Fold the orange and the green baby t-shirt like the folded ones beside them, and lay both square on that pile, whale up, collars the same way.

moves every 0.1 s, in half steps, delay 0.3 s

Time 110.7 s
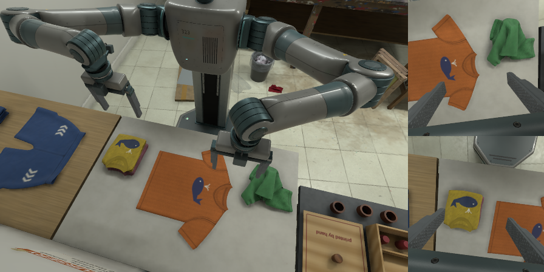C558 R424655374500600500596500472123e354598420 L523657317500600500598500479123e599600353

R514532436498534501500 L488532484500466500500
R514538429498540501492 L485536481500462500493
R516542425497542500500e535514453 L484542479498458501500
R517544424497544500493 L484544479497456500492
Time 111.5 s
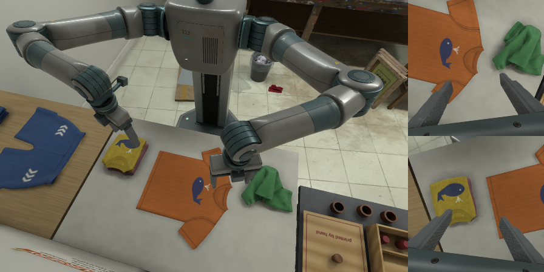C558 R428666352500600501578500437095e362602408 L519668311500600500598500518095e595604350

R514550439497544500500 L485548481498456501500
R512550443497544500493 L487548482498456501492
R512550446500544500500 L487548482497456500500
R510550450498546501492 L488550484499456498492
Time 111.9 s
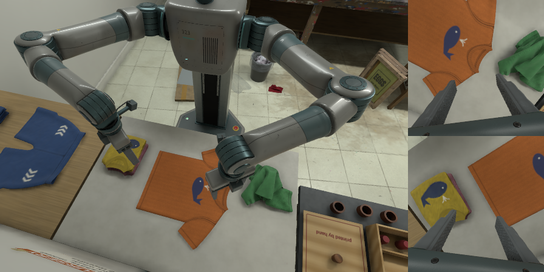C558 R431676339500600501554500416079e370607398 L516678307500600501588500547080e591608348

R510552454498546501500 L488550484500454500500
R509552458497544500494 L488550484500456500494
R509554463497542500500 L489550486498458501500
R508554464497540500495 L489550486498460501495
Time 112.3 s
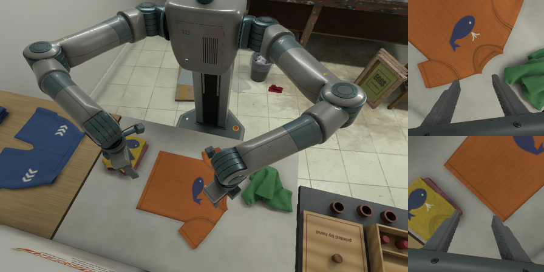C558 R433685329500600501529501404064e376612392 L514687303500600500572499569064e587612346

R509556468498536501500e530530477 L488552487498464501500
R507556470500532500495e532532476 L490552487500468500496
R507556472500530500500e528532481 L490554487500470500500
R505556476499528498497 L492552489499472498496
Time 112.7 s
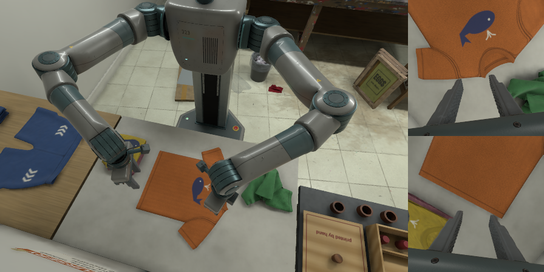C558 R435695322500600500505500400053e381617388 L512696300500600500553500585053e584617345

R504552482497526500500 L491550492498474501500
R503546485498522501500 L494542492498478501500
R503540490498518501500 L496536495500482500500
R502532493500516500497 L496530495500484500497
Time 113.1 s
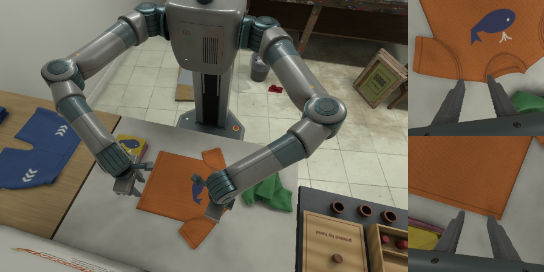C558 R435706318500600500487501401045e385623385 L510706298500600500537500593045e580622343

R502524496500512500500 L498522497499488498500
R500516497500508500500 L497514500497492500500
hold
R501500502497502500500 L498500501500498500500
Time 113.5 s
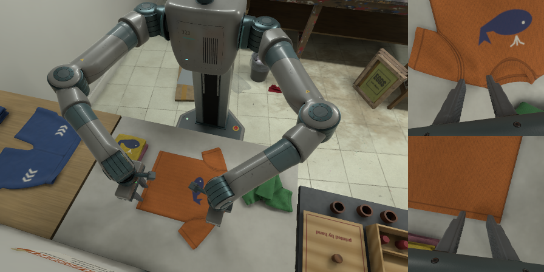C558 R436712316500600501477501403042e388627384 L509712296500600500527500596042e579625343

hold
R500498503
R498498501500500500500 L500498503
hold
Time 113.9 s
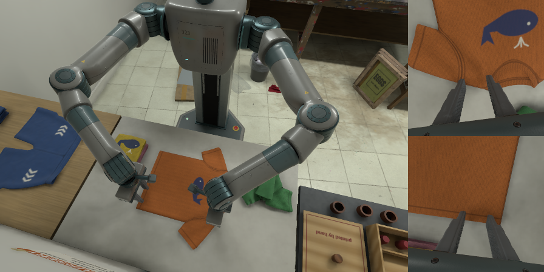C558 R436713315500600500475500403042e388627384 L509713296500600500525500597042e579626343

hold
hold
hold
R501496504 L501496504
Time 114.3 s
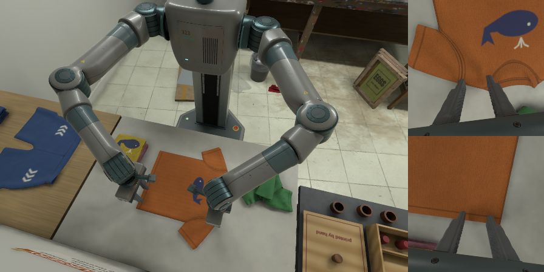C558 R436713315500600500475500403042e388627384 L509713296500600500525500597042e578626343

hold
R501496504
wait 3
R500502503 L500500503
R500506503 L500506503
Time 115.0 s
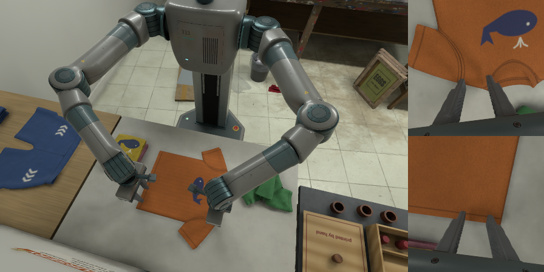C558 R436713316500600500475500403042e388627384 L509713297500600500525500597042e578626343

R500512503 L500512503
R500514503 L500514503
R500516503 L500516503
R500516503 L501516502
R501516502 L501514502
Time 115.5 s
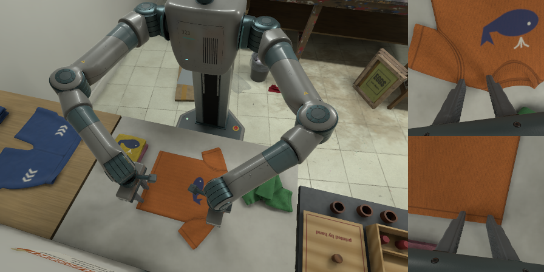C558 R436715316500600500475500403042e388628384 L509715297500600500525500597042e578627343

R501512502 L501510502
L500506503
hold
hold
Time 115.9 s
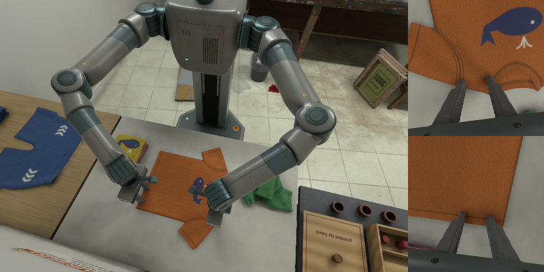C558 R436718316500600500475500403042e388630384 L509718297500600500525500597042e578628343

R500502503500500500496 L501500502500500500496
R500502503500500500490 L501502502500500500492e494500499
Le490498497
hold
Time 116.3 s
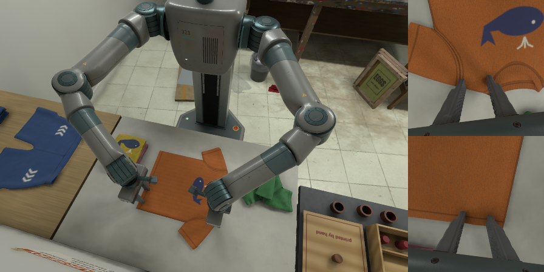C558 R436718316500600500475500403038e388630384 L509718297500600500525500597038e578629343

hold
hold
hold
R498502501500500500497 L500500500500500500496
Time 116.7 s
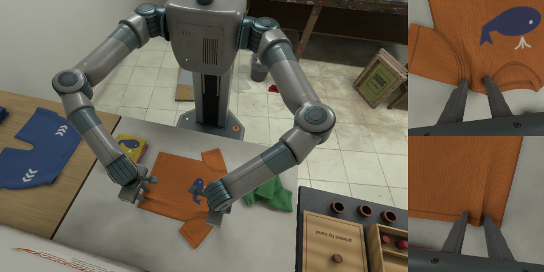C558 R436718316500600500475500403032e388631384 L509718297500600500525500597034e578628343

hold
hold
hold
hold
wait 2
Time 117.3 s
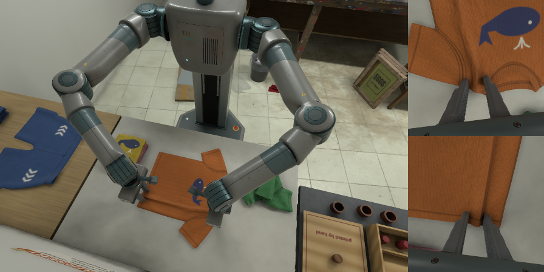C558 R436718316500600500475500403030e388631384 L509718297500600501525499597030e577628343

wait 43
R500502503500500500496 L500502503498500501496
hold
hold
hold
hold
hold
hold
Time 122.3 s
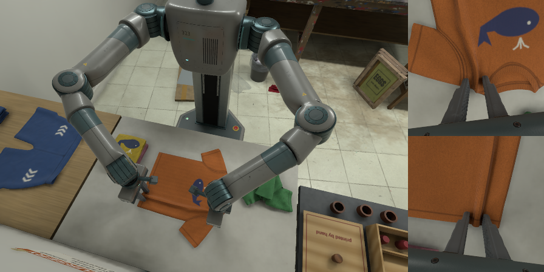C558 R436718316500600500475500403026e388631384 L509718297500600500525500597026e578628343

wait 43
R498502501500500500496 L500500500500500500495
hold
hold
hold
R500502503500500500496 L501502502499500498496
hold
hold
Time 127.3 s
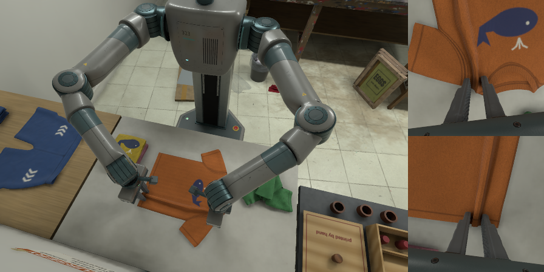C558 R436718316500600500475500403022e388631383 L509718297500600500525500597022e578628343

L501500502500500500500
R500502503500500500495 L501500502500500500496
hold
R498502501500500500496 L498502501500500500496
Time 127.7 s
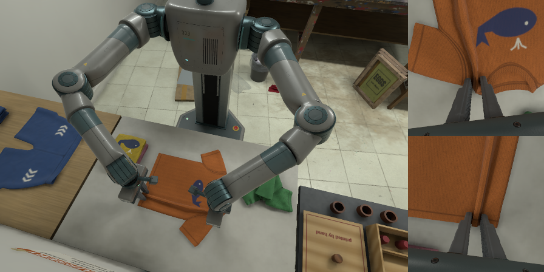C558 R436718316500600500475500403018e388631383 L509718297500600500525500597018e578628343

hold
R500504503500500500495 L500502500500500500495
R500502503500500500495 L501502502500500500495
hold
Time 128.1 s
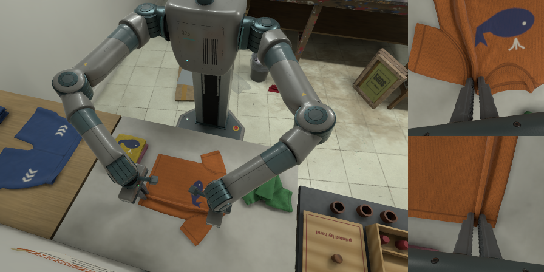C558 R436718316500600500475500403010e388631383 L509718297500600500525500597011e577628343

hold
hold
L501502502498500501490
hold
hold
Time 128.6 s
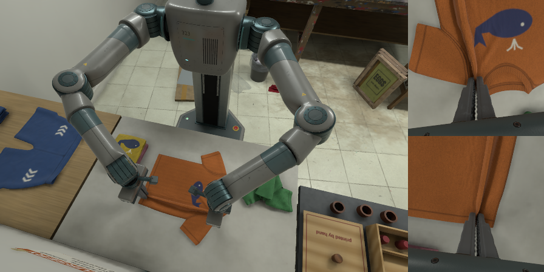C558 R436718316500600500475500403004e388630383 L509718297500600500525499597005e578628343

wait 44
R500500503 L501498502
R500496503 L501494502
R499490506 L500490503
R499484506 L501484504
R500478507497500500500 L502476506
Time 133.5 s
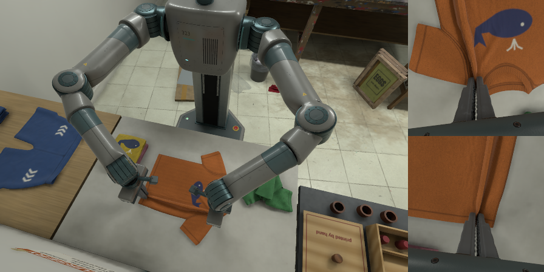C558 R436718316500600500475500403004e388630383 L509718297500600500525500597004e578628343

R502472506 L502470506497500500500
R502468506 L502466506
R502462506497500500500 L502462506496500501500
R502456506496500501500 L504456505496500501500
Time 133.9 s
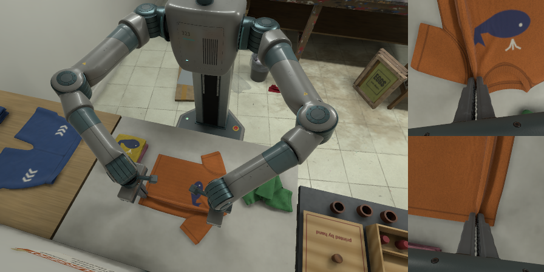C558 R436716316500600499475499403004e387628384 L510715297500600500525500597004e579626343

R502452506494500502500 L504452505496500501500
R504448505494500502500 L505448504494500502500
R504444502494500502500 L505444504493500500500
R505442496491498502500 L507442502491498502500
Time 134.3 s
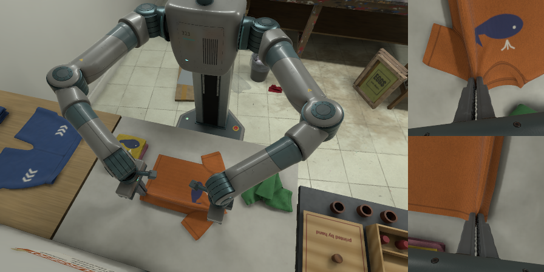C558 R437709317500600497475497403004e385624385 L510709298499600497525503597004e582622344

R505440494490498503500 L507440502490496503500
R506438491487496502500 L510438503487496502500
R508436487485494504500 L511436502485494504500
R508434484482492503500 L514434502482492503500e529462515
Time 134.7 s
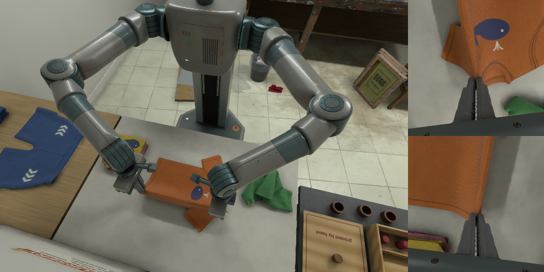C558 R438701317499600494475493403004e384620386 L511701298499600493525507597004e585618345

R510436480481492505500 L516434501482492503500
R510434477481490505500 L517434502482490503500
R512436476481490505500 L517436502482490503500
R511436472481490502500 L516436501480488503500
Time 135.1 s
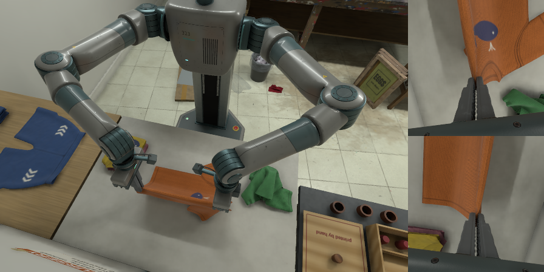C558 R439689314497599483479483404004e383612388 L513688298497599483521517596004e592610348

R513438470481488502500 L517438502481488502500
R511440469481488502500e508472501 L516440501481488502500
R513442470484488502500 L517444499484488502500
R514446469484488502500 L516446498486488501500
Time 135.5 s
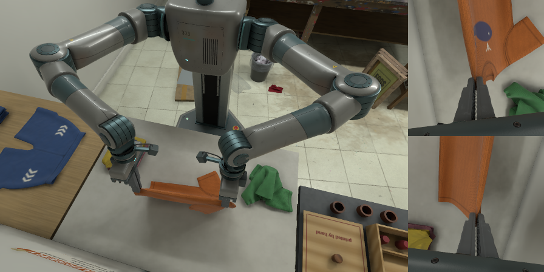C558 R441678309496596472486472405004e384607389 L516677298496596472514529595004e597604351

R515448466486488501500 L518448497486488501500
R514452462486488501500 L516448495487488500500
R513450455486486501500 L517450492487486500500e504476509
R514450449487486500500 L516452488487486500500e499474508
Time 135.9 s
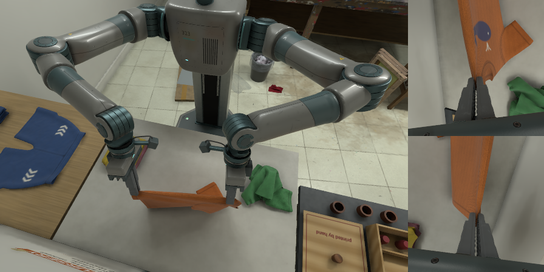C558 R443668303497593462493462408004e385602389 L519668297497593462507538592004e600600354

R516452445487484500500 L515454486487484500500
R518454441487484500500 L515454483487484500500
R518456438487482500500 L515454481487482500500
R518458434487482500500 L514456479489482498500
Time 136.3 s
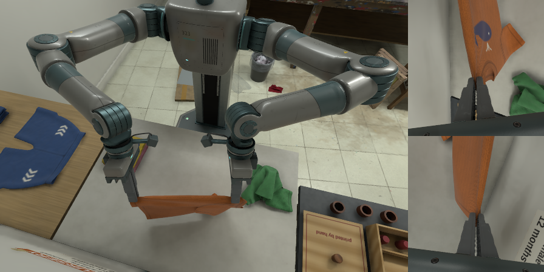C558 R446660296500590456500456410004e387601388 L522660296500590456500544590004e601597355

R518460434489482498500 L514460479489482498500
R517462437489484498500 L513464480490484497500
R517466439490486497500 L511468482490484497500
R516472448492486499500 L508470484492486499500
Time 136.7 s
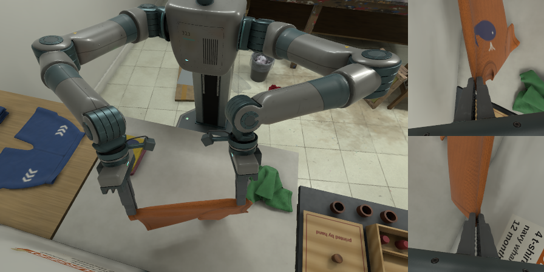C558 R450652283506586450510449414004e395601384 L525652291506586450490551586004e600593357

R515476453492488499500 L506474485493486498500
R511480462493490500500 L506478488494490499500
R509484468494492499500 L506484491496490498500
R507486477 L502488493
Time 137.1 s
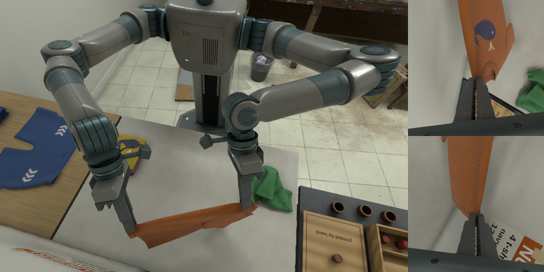C558 R453647272512584447517445418004e402602381 L527647288511583446483555582004e598590356

R505490484497496500500 L502490496497494500500
hold
R499496498497498500500
hold
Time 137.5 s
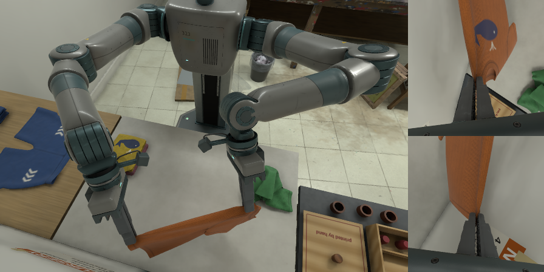C558 R454645267515582445521443420004e406603379 L528645286515582445479557580004e596589356

hold
hold
hold
hold
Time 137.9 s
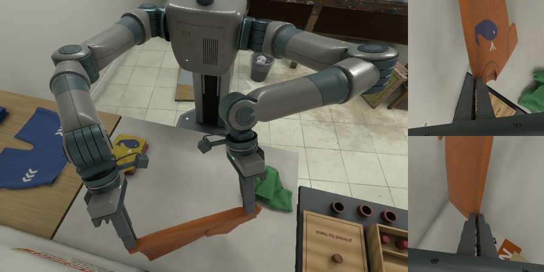C558 R455644265515582445522443421004e407603378 L528644285515582445478558579004e596589356

hold
hold
hold
hold
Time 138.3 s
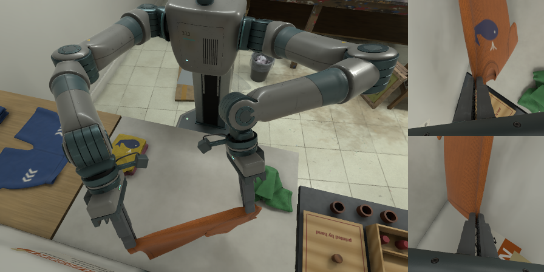C558 R455644265515582444522442421004e407603378 L528644285515582445478558579004e596589356

R499498508 L498498507
R497500512 L497500512
R493504520 L495504519
R491508527 L492506526
R489512536 L488512534
R489514541 L489516541
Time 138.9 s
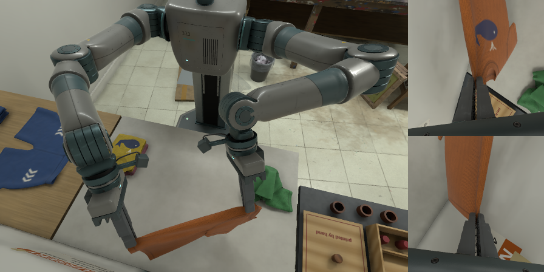C558 R455644266515582444522442421004e405603379 L528644286515582445478558579004e596589356

R486520548 L486520548
R486524551 L486524551e496500498
R484532555 L486530554
R484536555 L486536554
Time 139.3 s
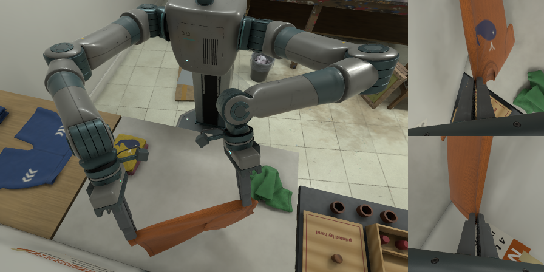C558 R453647272515582444522442421004e397603382 L526647292515582444478558579004e597590356

R486542554 L486540554
R486544551 L484544552
R486546551e462516519 L486546551
R486548551 L486548551
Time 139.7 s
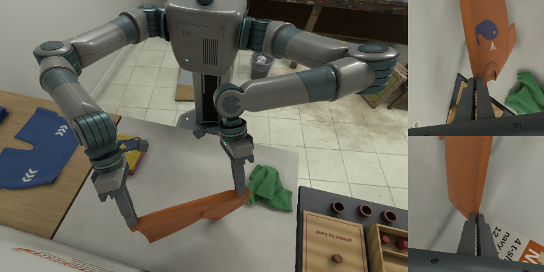C558 R451653281515581444522442422004e387605387 L524653301515582444478558579004e596590356

R486548551 L488548550
R488548550 L488548550
R485548549 L486546548
R488546550 L486546551
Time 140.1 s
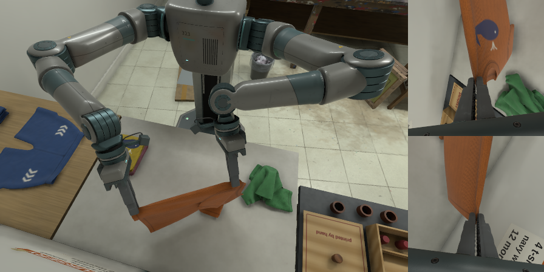C558 R448660288515581444522442421004e382607390 L522660308515582444478558579004e595592354

R486546551 L486546551e478516484
R488546550 L486546551e475518484
R488546550 L488546550e472520483
R486548551 L488546550e469524483
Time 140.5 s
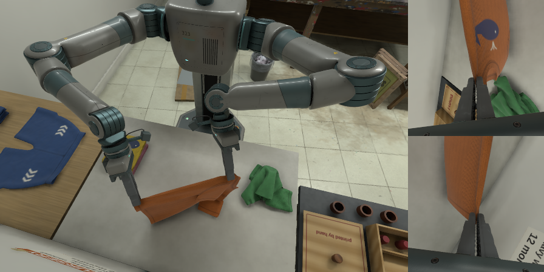C558 R446669296515581444522442421004e375611394 L519669316515582444478558579004e592596352

R488548550 L488546550e467526483
R488546550 L488548550e468528481
R488544550 L486546548e461530482
R488546550 L488548550e461532482
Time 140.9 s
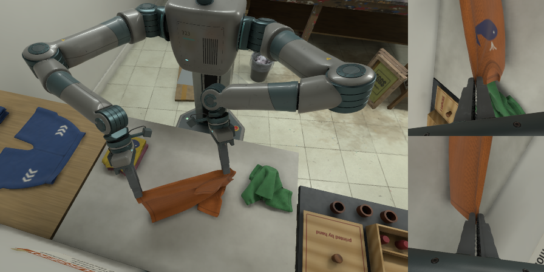C558 R444677305515581444522442421004e369615398 L517677325515582444478558579004e587599349

R488548550 L488546550
R488548550 L488546550
R488546550503500500500 L488546550
R488546550 L488548550
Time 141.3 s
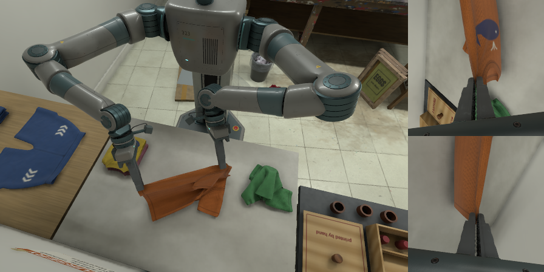C558 R441686313515581444522442421004e364620402 L515686333515582444478558579004e581604346

R488546550 L488548550
R488548550500500500500e480528523 L488548550
R486546548 L489546548
R489546548 L489546548e448542492
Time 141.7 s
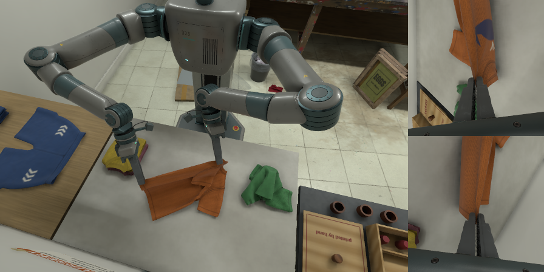C558 R439695323515582445522443421004e359626408 L512695343516582444478558579004e570612342

R490544546 L488544547e447538493
R491544544 L490544546e444528495
R490542540 L490540540e443514498
R491536534 L492536536e449510499
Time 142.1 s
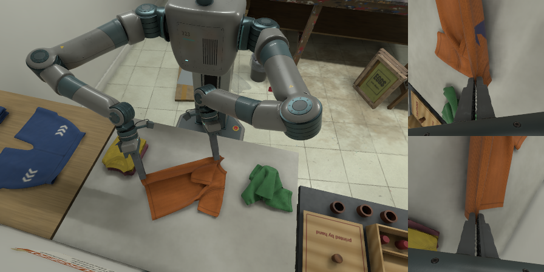C558 R437703330515582445522443421004e356630411 L510703350515582444478558579004e564619341

R493528530 L495530529
R494524525 L497524525
R499516518 L498518517
R500512513 L498512514
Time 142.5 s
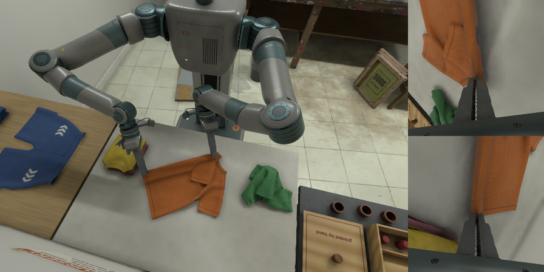C558 R435711338515582445522443421004e353636416 L508711358516582444478558579004e551623341

hold
L501502504
hold
R501498502
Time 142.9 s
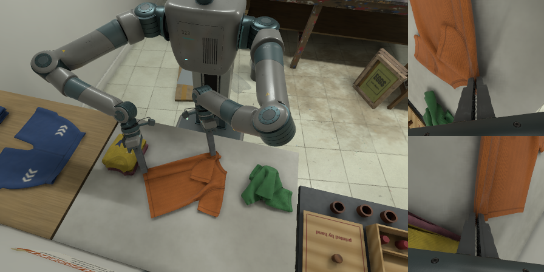C558 R434715341515582445522443421004e352638418 L507714361516582445478558579004e549626341

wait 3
L503498500
R503498500
hold
hold
R501496502500500500508 L503498500500500500510
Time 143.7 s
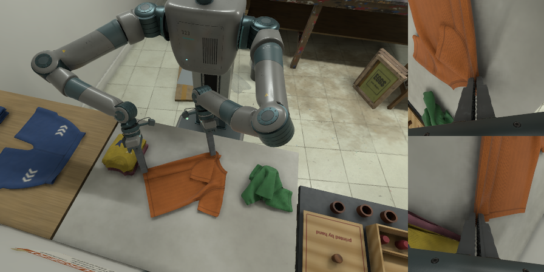C558 R434715341515582445522443421004e352638418 L507715361516582445478558579004e549627341

R501496502500500500516 L503498500500500500516
R501494502 L502496503
R502494503 L502494503
R502492503 L501492504
R502492503
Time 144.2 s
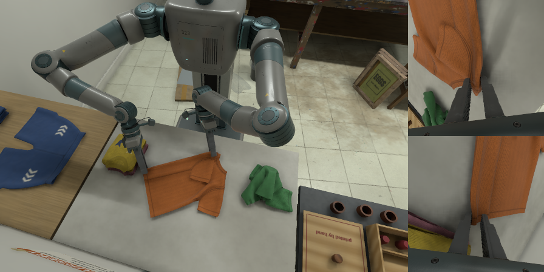C558 R434715341516582445521443421020e352638418 L507715361516582445478558579020e549626341

R501490504 L499490506
R499486508500500500504 L499486508500500500504
R498480514 L498478514e486468501
R497472520 L496472518e471446505
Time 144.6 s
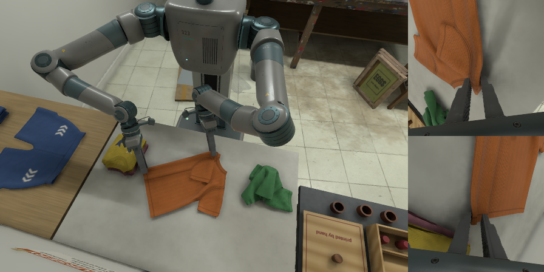C558 R434714341516582445521443421020e352637418 L507714361516582445478558579020e549626341

R495462524 L497462522e468440507
R495454524 L494456525
R497464520 L497466520
R500480510500500500503 L500484510500500500503
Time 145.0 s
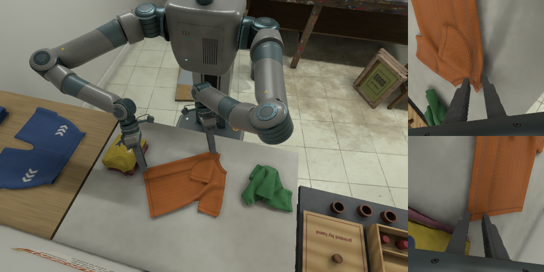C558 R433710343516582445521443421024e350635420 L507710363516582445478558579024e544619342

R502494503 L502494503
hold
hold
hold
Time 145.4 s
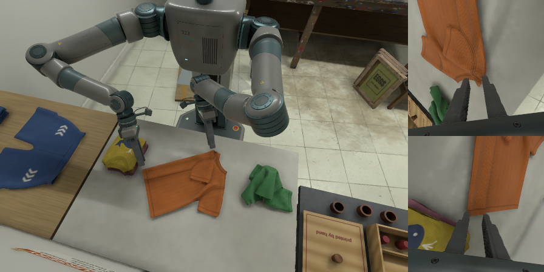C558 R432705346516582445521443421027e349632422 L506705366516582445478558579027e542615342

hold
R503494500501500502500 L502496496503502500500
R504488495504500502500 L501490492504502502500
R504482489507500502500 L501482482508504501500
R506476485511500504500 L501476474511506502500
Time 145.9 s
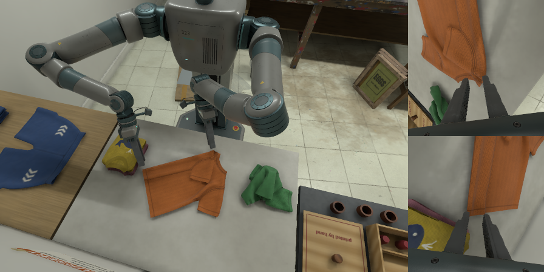C558 R432705346516582445521443421027e349632422 L506705366516582445478558579027e542615342

R507472480514500505500 L501470462516506501500
R509468473518500507500 L500466454518508501500
R512468466520500507500 L499464446521510501500
R511470462523500507500e546452445 L498466441524512502503e604464514
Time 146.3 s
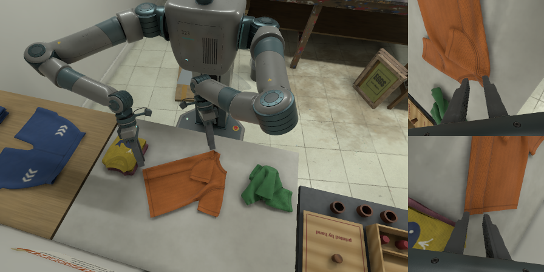C558 R433702344514585449522447418027e351628418 L506702362514585449480553582027e552609342

R513474460525500506500e550456444 L497470437525512503500e593474517
R513478458525500506500 L498478434525510503500e582484515
R514484456523500507500 L498484434525510503500
R513490455522500506500 L496490432524512502500
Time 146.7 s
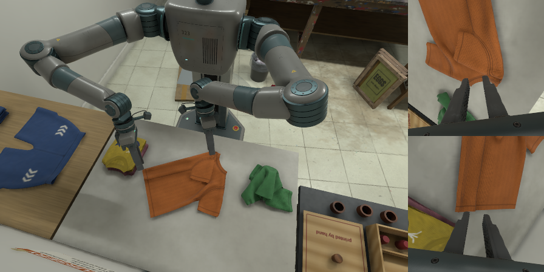C558 R434697337511591460524459412027e358619409 L505696353511591460485541590030e570603344

R515496453519500505500 L498496431520516503500
R514500452516500505500 L498502431517520502500
R515508451514500505500 L497508430514522502500
R516514448514500505500 L497514430514524502500
